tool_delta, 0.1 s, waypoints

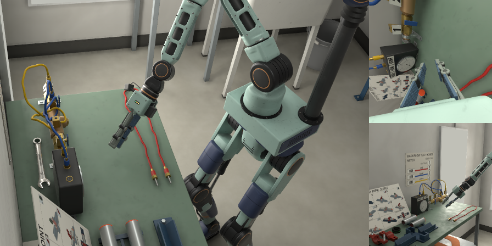R -46 1371 1224, -46 73 -50, 36 67 65, 31. Camera 2307, 9 71 70, 99 -13 0

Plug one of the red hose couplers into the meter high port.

R458511487499480527500
